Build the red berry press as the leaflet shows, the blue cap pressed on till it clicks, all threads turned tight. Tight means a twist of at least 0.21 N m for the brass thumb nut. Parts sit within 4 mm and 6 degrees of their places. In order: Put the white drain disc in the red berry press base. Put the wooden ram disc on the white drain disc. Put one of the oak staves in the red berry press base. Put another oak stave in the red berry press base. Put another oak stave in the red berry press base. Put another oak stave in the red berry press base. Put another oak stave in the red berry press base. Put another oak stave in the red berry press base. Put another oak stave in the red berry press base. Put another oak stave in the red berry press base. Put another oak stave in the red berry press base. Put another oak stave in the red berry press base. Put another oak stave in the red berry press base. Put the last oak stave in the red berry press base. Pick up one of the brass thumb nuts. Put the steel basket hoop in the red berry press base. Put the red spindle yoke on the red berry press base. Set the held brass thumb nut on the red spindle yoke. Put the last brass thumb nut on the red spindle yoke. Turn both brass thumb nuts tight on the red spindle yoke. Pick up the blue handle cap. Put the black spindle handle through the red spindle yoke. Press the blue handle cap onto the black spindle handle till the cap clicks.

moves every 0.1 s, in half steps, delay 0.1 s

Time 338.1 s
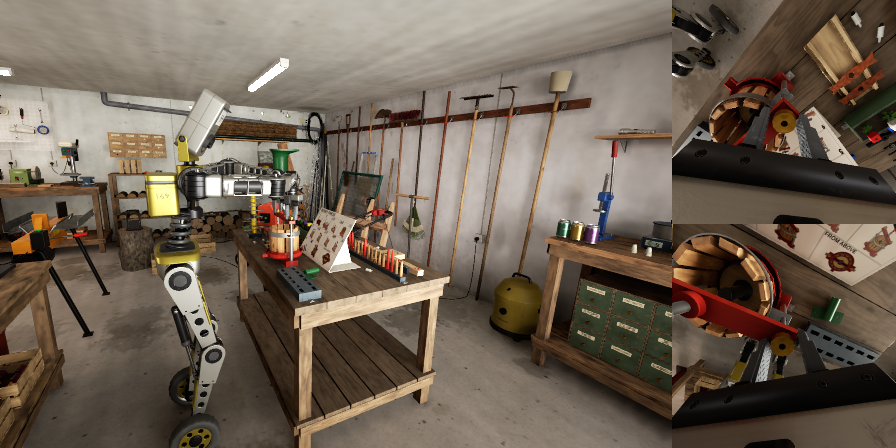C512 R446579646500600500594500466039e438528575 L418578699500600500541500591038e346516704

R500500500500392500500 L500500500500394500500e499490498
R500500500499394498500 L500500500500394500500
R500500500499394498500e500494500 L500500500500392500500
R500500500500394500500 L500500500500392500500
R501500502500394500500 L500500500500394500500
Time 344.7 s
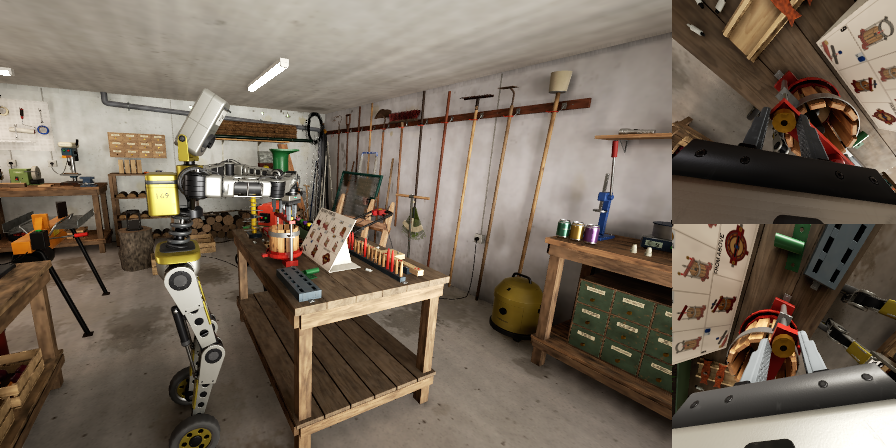C512 R446579646500600500476500403039e438530575 L418579699499600500595500468038e346517704

R501500502500392500500 L500500500500392500500
R500500500500394500500 L500500500500394500500
R500500500500394500500 L500500500500394500500
R500500500500394500500e501490497 L500500500502394499500
R500500500500394500500 L500500500502394499500
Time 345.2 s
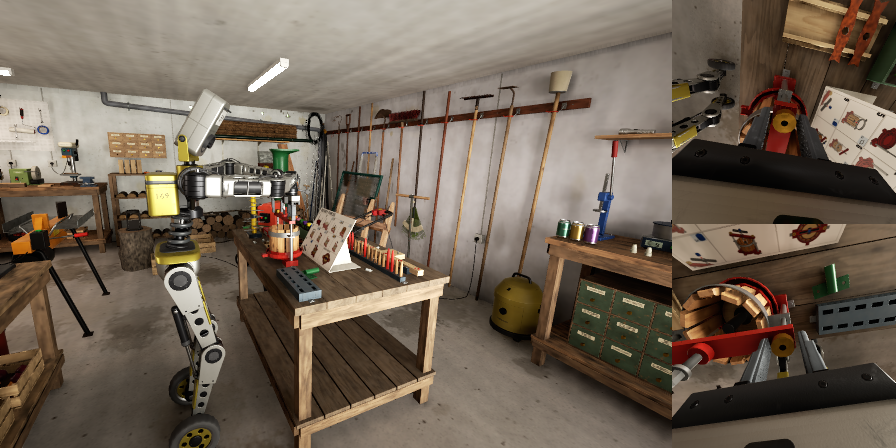C512 R446579646500600500560500420039e438529575 L418579699499600500585501553038e346516704

R500500500499394498500 L500500500500394500500
R500500500500392500500 L500500500499392498500e502492499
R500500500500392500500 L500500500500392500500
R500500500500394500500 L500498500500394500500
R500500500500394500500 L500500500500394500500
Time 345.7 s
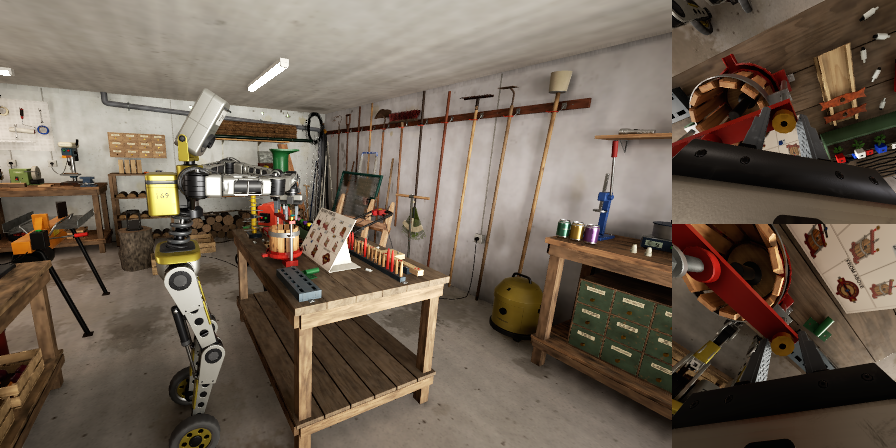C512 R446579646500600500600500506039e438528575 L418579699500600500503500600038e346515704

R500500500500394500500e501494497 L500500500500394500500
R500500500500394500500 L500500500500394500500
R500500500499394498500 L500500500500392500500e501488497
R500500500499392498500 L500500500500392500500
R500500500500392500500 L500500500500394500500
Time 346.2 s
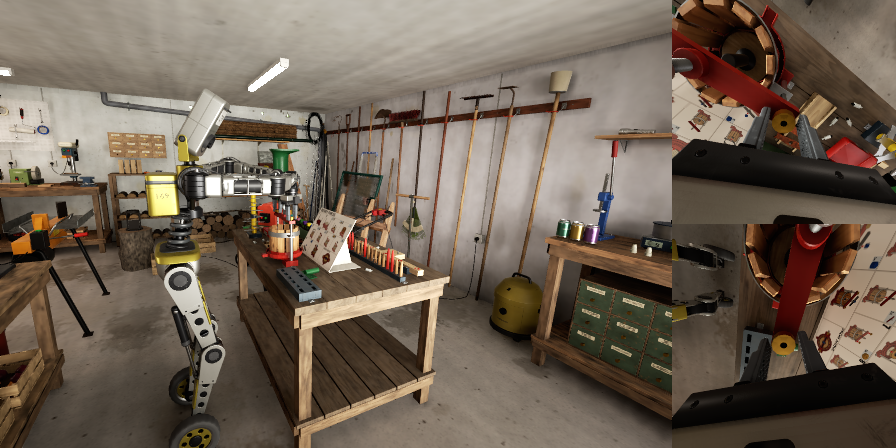C512 R446579646500600500551500586039e438527575 L418579699500600500419500558038e346514704

R500500500500394500500 L499500498500394500500
R500500500500394500500e501494502 L500500500500394500500
R500500500500394500500 L500500500500394500500
R500500500500394500500 L500500500500394500500
R500500500500392500500 L500500500500394500500e503488497
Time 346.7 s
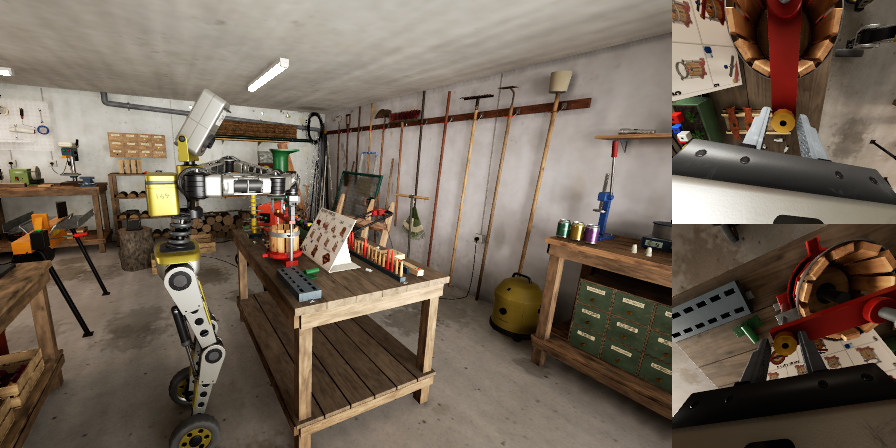C512 R446579646500600500448500585039e438527575 L418579699500600500410500456038e346512703

R500500500500416500500 L500500500500416500500
R500500500500458500500 L500500500500458500500
L500500500
hold
hold
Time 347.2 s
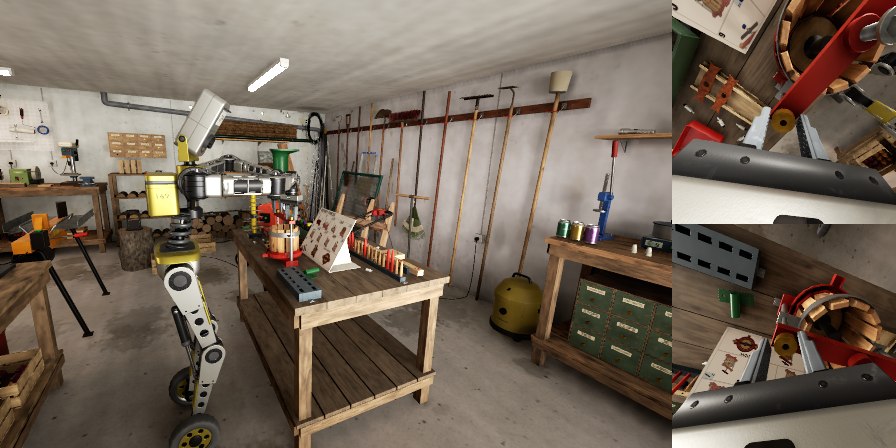C512 R446579646500600500414500551039e438527575 L418579699500600500441500419038e347511703

R500500500500500500461 L500500500500500500462
hold
hold
hold
R504500499499526498500 L499500498500524500500
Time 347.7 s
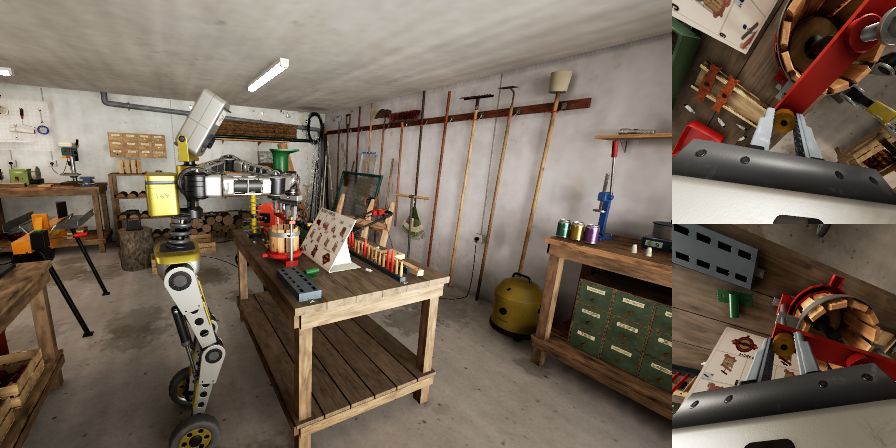C512 R446579646499600500414499551029e438527575 L418579699501600500441501419027e347511703

R504500499499566498500e500496500 L499500498501564502500
R504500499500596500500 L499500498501596502500
R504500499500608500500 L499500498500606500500
R504500499500610500500e501498497 L499500498501608502500
R504500499500608500500 L499500498501608502500
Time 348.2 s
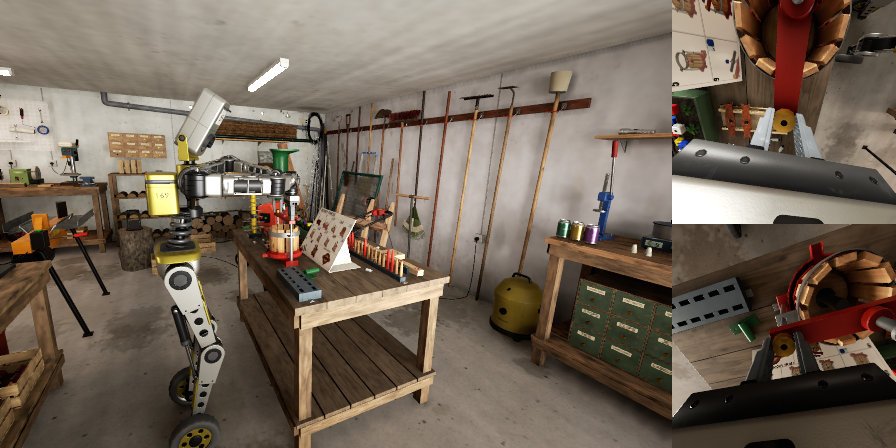C512 R446579646500600500477500597029e438527575 L418579699501600500401501485027e346512703

R503500497500608500500 L499500498501608502500
R503500497500610500500 L499500498501608502500
R503500497500610500500 L499500498501608502500e500500500
R503500497500608500500 L499500498501608502500
R503500497500608500500e501496502 L499500498501606502500
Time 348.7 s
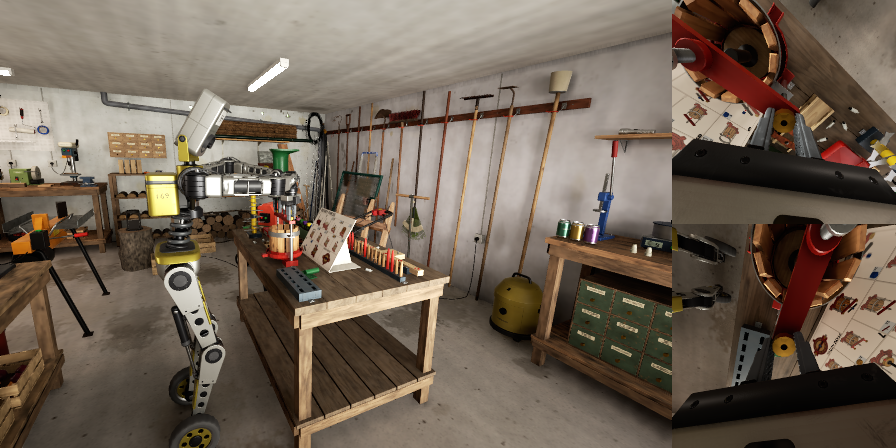C512 R446579646500600500560500580029e438528575 L418579699500600500426501568027e346514704

R503500497500608500500 L497500499500606500500
R503500497500610500500 L497500499500606500500
R503500497500610500500 L497500499500608500500
R503500497500608500500e500500500 L499500498500608500500e500502500
R503500497501608502500 L497500499502606499500
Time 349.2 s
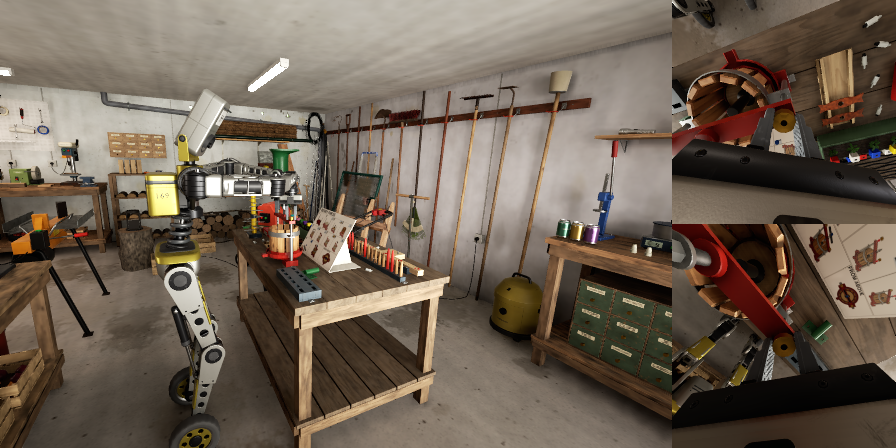C512 R446579646500600500600500494029e438528575 L418579699500600499515501599027e346516704

R503500497501610502500 L497500499502606499500
R503500497501610502500 L497500499500606500500
R503500497500608500500e500502500 L497500499500606500500
R503500497500608500500 L497500499500606500500
R503500497500610500500 L497500499500608500500
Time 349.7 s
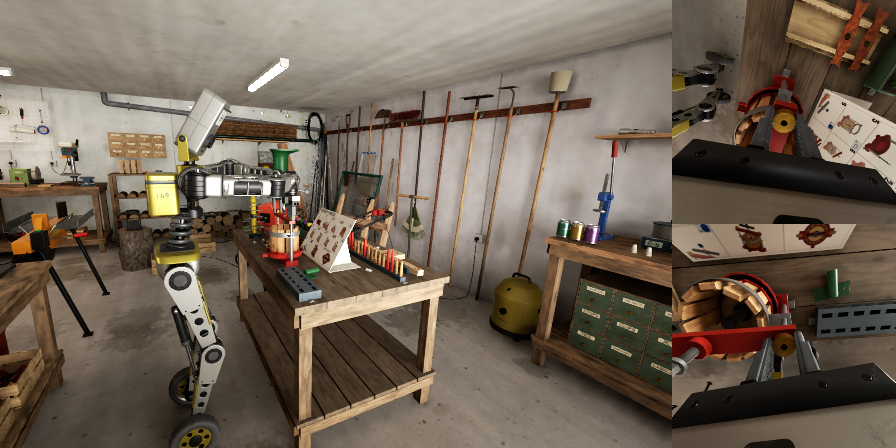C512 R446579646500600500551500414029e438529575 L418579699500600500590500543027e346517704

R503500497500610500500e501500497 L499500498500608500500e502500499
R503500497500608500500 L500500500500606500500
R503500497502608499500 L500500500500606500500
R501500497502610499500 L500500500500606500500
R501500497502610499500e502504499 L500500500500606500500
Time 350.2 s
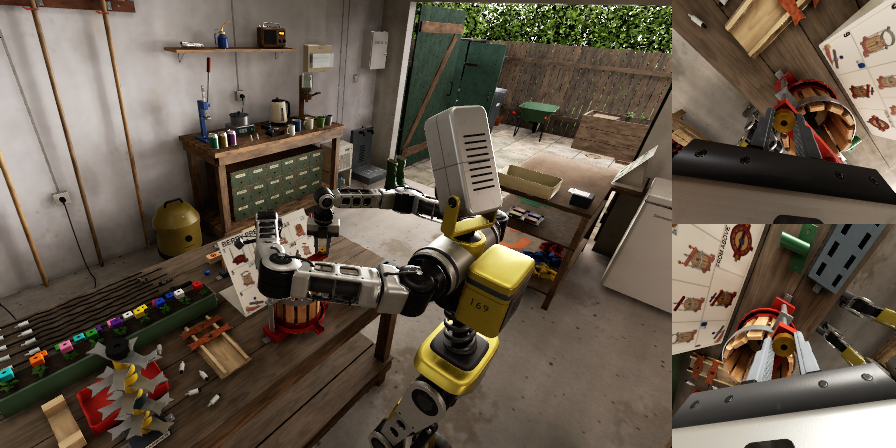C530 R498683515500600500599500488029e568634531 L457683472500600500521500598027e475622403

R502500502500608500500 L500500500500608500500
R500500502500608500500 L500500500500608500500
R500500504500586502500e502498504 L502500500500582500500
R500500504500542502500 L502500500500540500500e500498500
R502500504500512500500 L502500500500512500500
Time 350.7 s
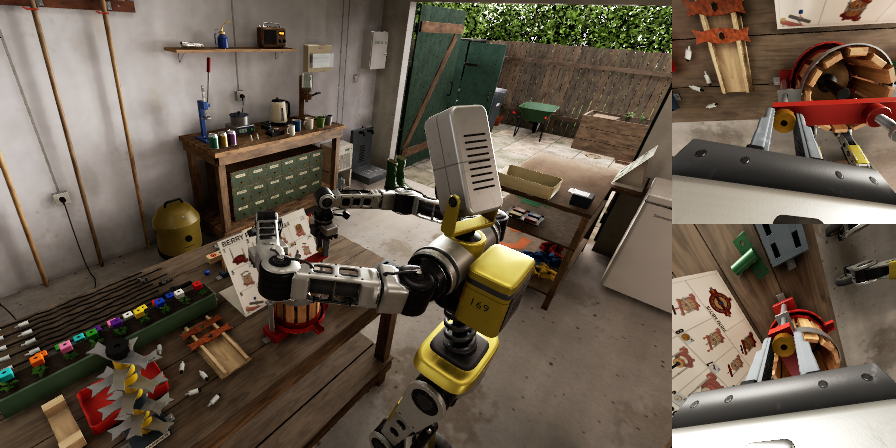C530 R498683515500600500555500416029e568634531 L457683472500600500588500547027e475623402

hold
hold
R500500504500500500510 L502500500500500500511
hold
hold
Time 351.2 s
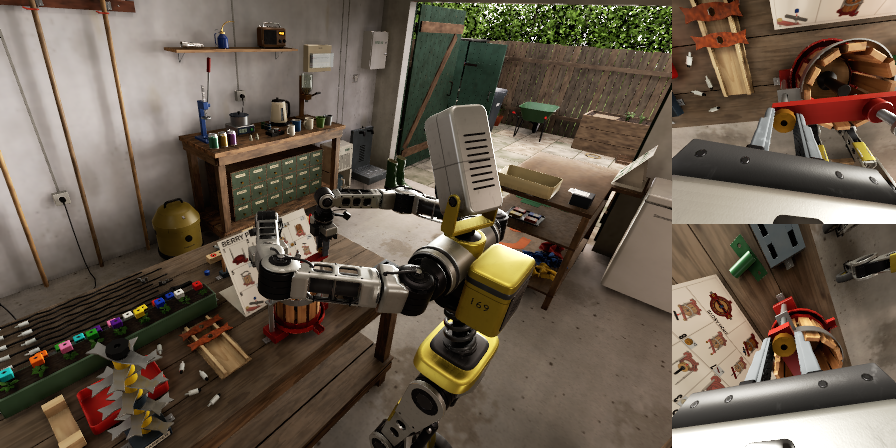C530 R498683516500600500553500415039e568634531 L457683472500600500589500546038e475622402

hold
R500500498500476500500 L498500500500476500500
R500500498500434500500 L498500500500434500500
R500500500500404500500 L500500500500404500500
R500500500500394500500 L500500500500394500500e502490498
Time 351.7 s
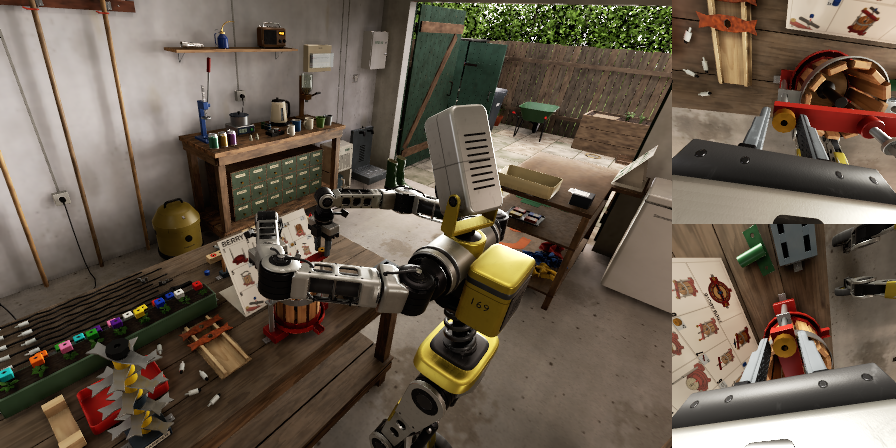C530 R498683516500600500583500444039e568634531 L457683472500600499563500578038e475622402

R500500500500394500500 L500500500500394500500
R500498500500394500500 L500498500500394502500
R500498500500394500500e502490502 L500500500500394500500
R500500500502392500500 L500500500500392500500
R500500500502392500500 L500500500500392500500
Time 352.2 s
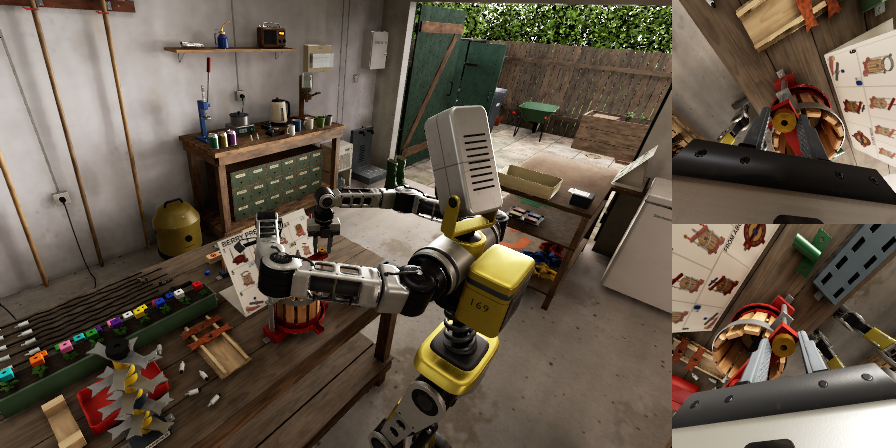C530 R498683516500600500593500538039e568633531 L457683472500600500470500595038e475621403

R500500500500394500500 L500500500500394500500
R500500500500394500500 L500500500500394500500e502490496
R500502500500394500500 L500500500500394500500
R500500500500394500500 L500500500500394502500
R500500500500394500500e502492502 L500502500500392500500
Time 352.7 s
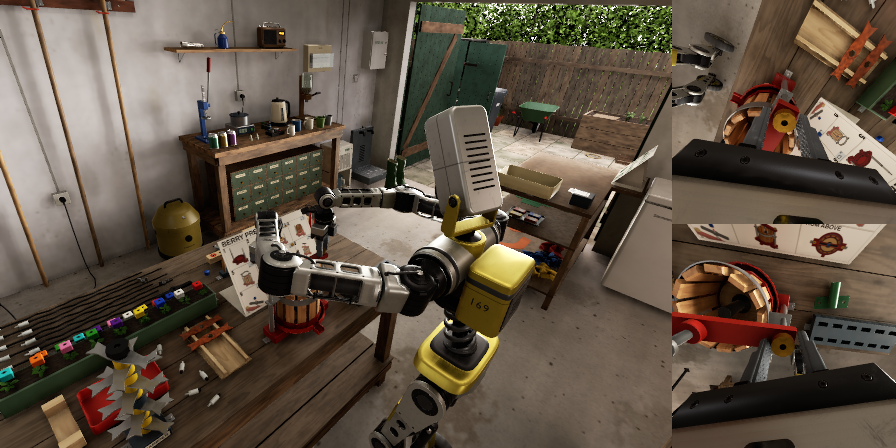C530 R498683516500600500530500595039e568633531 L457683472500600500407500538038e476620403

R500500502502392500500 L500500500500392500500
R500500500502392500500 L500498500500394500500
R500500500500394500500 L500500500500394500500e502490498
R500500500500394500500 L500500500500394500500
R500500500502394500500 L500500500500394500500
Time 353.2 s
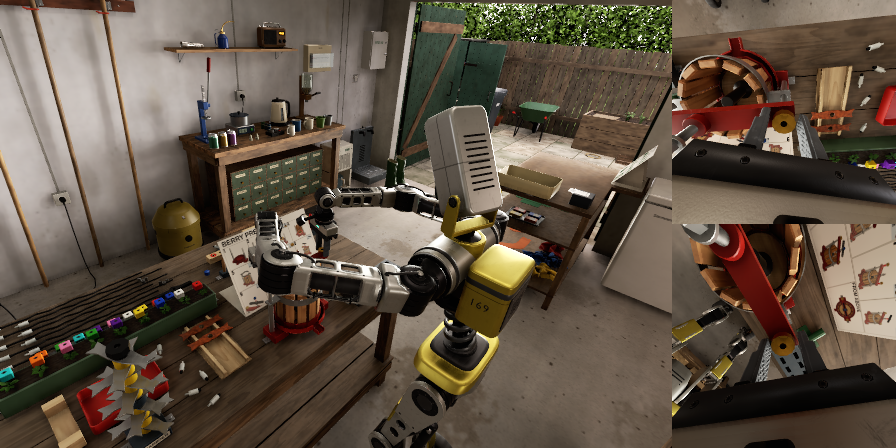C530 R498683516500600500437500578039e568632532 L457683472500600500417500444038e476619402

R500500500502394500500e498490500 L500500500500394500500
R500500498500392500500 L500500500500392500500
R500500500500392500500 L500500500500392500500
R500500500500394500500 L500500502500394500500e502486502
R500500500502394500500 L500500500498394500500
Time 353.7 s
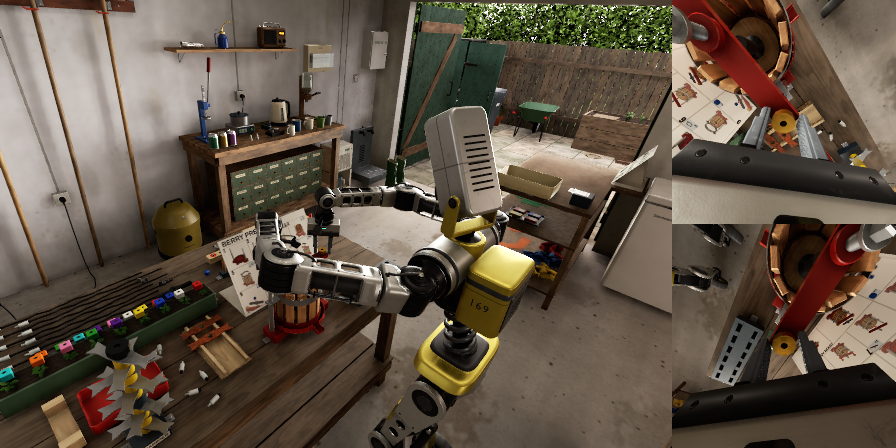C530 R498683516500600500400500491039e568631532 L457683472500600501501501400038e476618402

R500500500502394500500 L500500500498394500500
R500500500500394500500 L500500500500394500500
R500500500500394500500e502494502 L500500500500394500500
R500500500500392500500 L500500500500392500500
R500500500500416500500 L500500500500416500500
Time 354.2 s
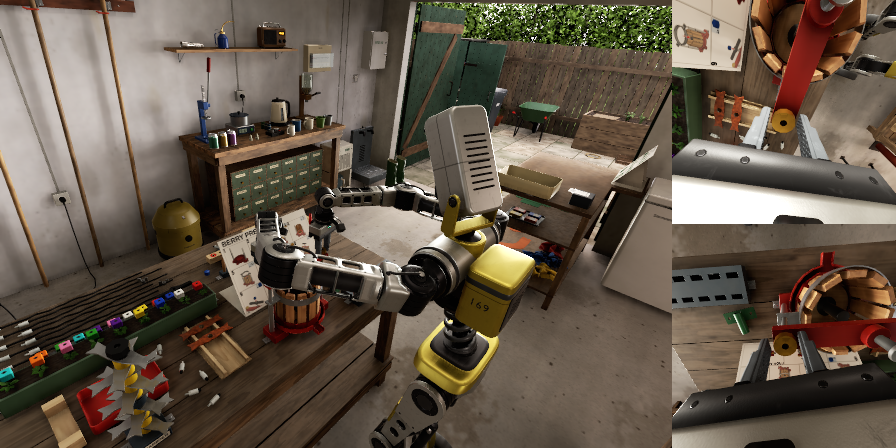C530 R498683516500600500461500408039e568630532 L457683472500600500589500454038e476615403

R500502500500458500500 L500500500500458500500
R500500500
hold
hold
R500500500500500500461 L500500500500502500462
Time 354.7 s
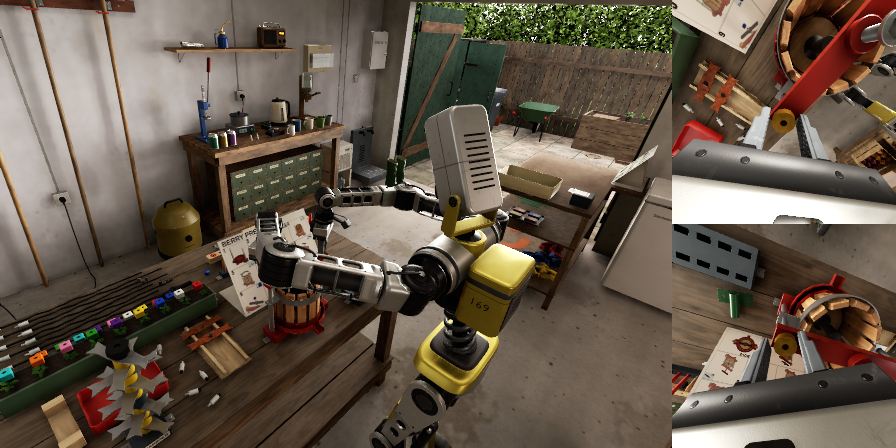C530 R498683516500600500479499402039e568631532 L457683472500600500596500471038e476615403

hold
L500500500500500500500
hold
R500500504502524500500 L502500500500522500500
R500500504502566500500 L502500500500564500500
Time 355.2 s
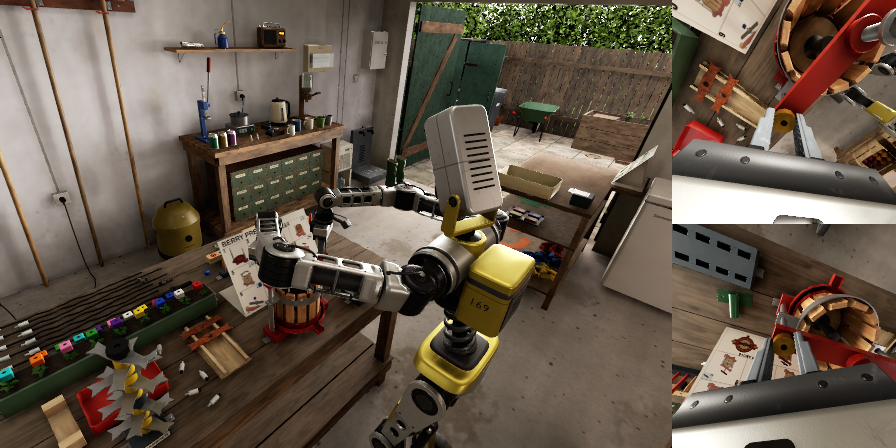C530 R498683515500600499478499403029e568631532 L457683472500600500595500469027e476615403

R500500504500596500500 L502500500500596500500
R500500504500606500500e498494500 L502500500500608500500
R500500504500608500500 L502500500500608500500
R500500504500608500500 L502500500500608500500e500502500
R500500504500608500500 L502500500500608500500
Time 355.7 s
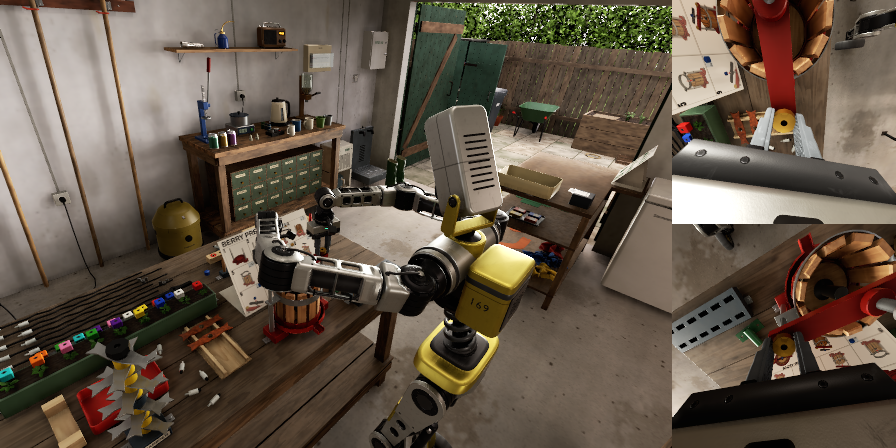C530 R498683515500600500407500463029e568631532 L457683472500600500528500404027e476617403

R502500504500610500500 L502500500500608500500
R502500504500610500500 L502500500500608500500
R502500504500608500500e498496500 L502500500500608500500
R502500504500608500500 L502500500500608500500
R502500504500608500500 L502500500500608500500e500500500
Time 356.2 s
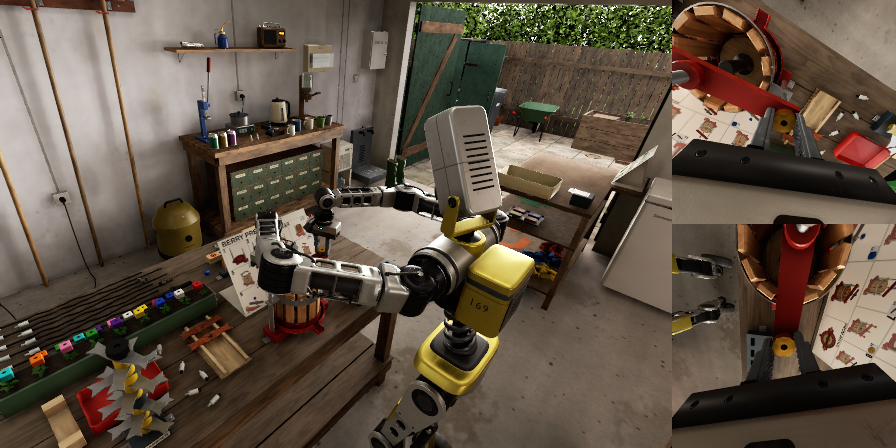C530 R498683515500600500417500556029e568631531 L457683472500600500435500424027e476619403

R502500504498608500500 L502500500500608500500
R502500504498608500500 L502500500500606500500
R502500504500608500500 L502500500500606500500
R502500504500608500500e498496500 L502500500500608500500
R502500504498608500500 L502500498500608500500
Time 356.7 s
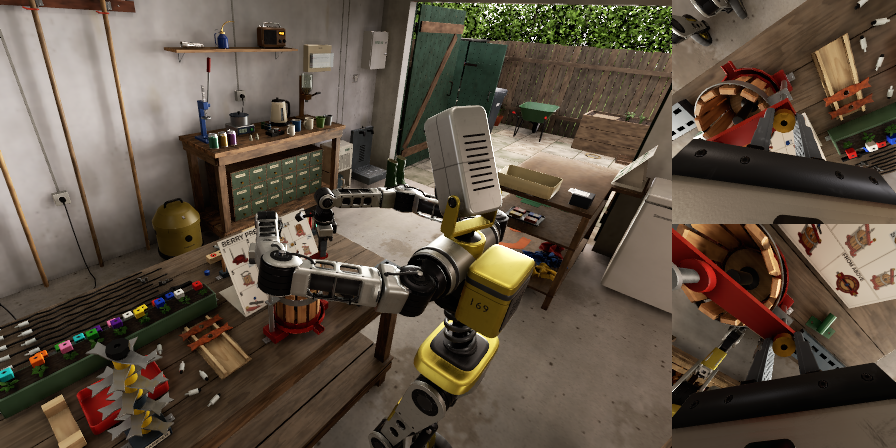C530 R498683515500600500500500600028e568632531 L457683472500600500401500512027e476620403

R502500504498608500500 L502500500500606500500e500500498
R502500504498608500500 L502500500500606500500
R502500504500610500500 L502500500500608500500
R502500504500610500500 L502500500500608500500
R502500502498608500500 L502500500500606500500
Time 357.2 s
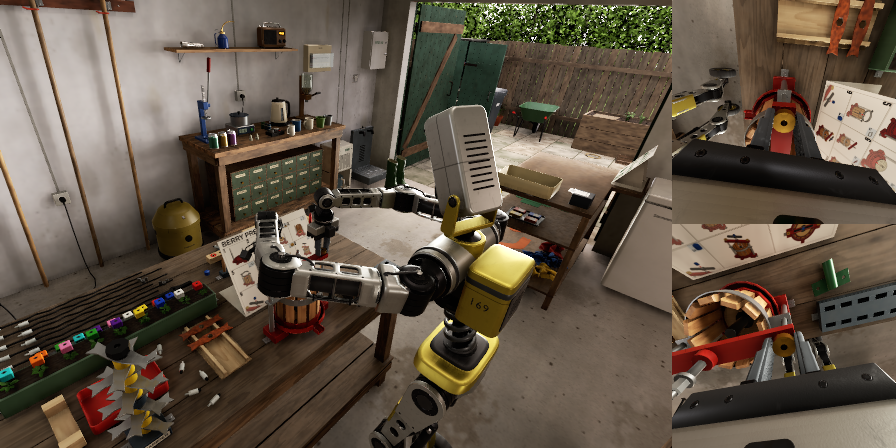C530 R498683515500600500577500563028e568633531 L457683472500600500446500584027e475621402

R502500502498608500500 L502500500500606500500e500500500
R502500502500608500500e504502502 L502500500500608500500
R502500502500608500500 L502500500500584500500
R502500502500606500500 L502500500500544500500
R502500502500584500500
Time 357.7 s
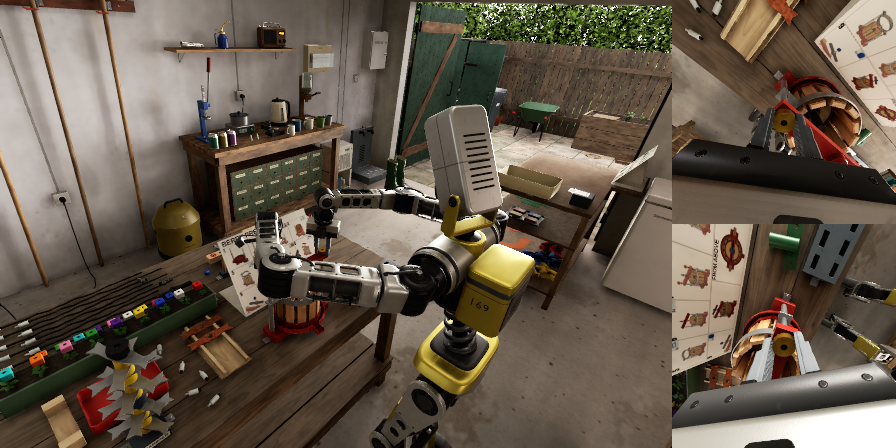C530 R498683515500600500593500462028e568635531 L457683472500600500527500596027e475621402

R500500502500542500500e502494502
hold
L500500500
hold
R500500502500516500500
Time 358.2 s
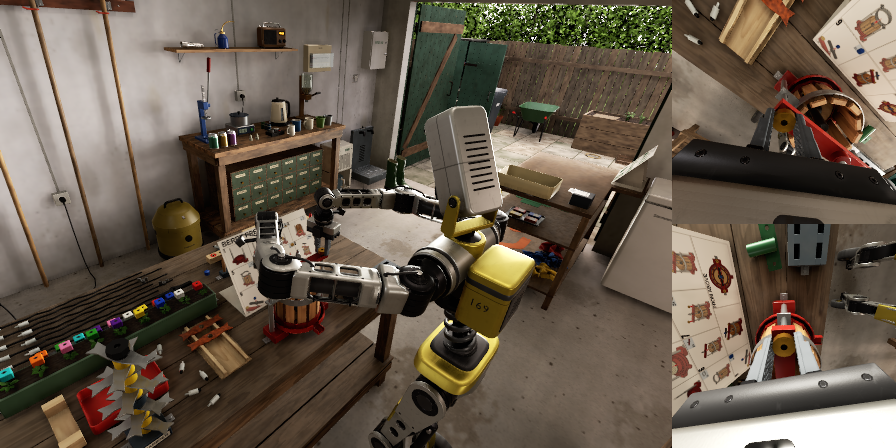C530 R498683515500600500584500446028e568634531 L457683472500600500528500596027e475622402

R500500502500542500500
R500500502500544500500
R500500502500524500500
hold
hold
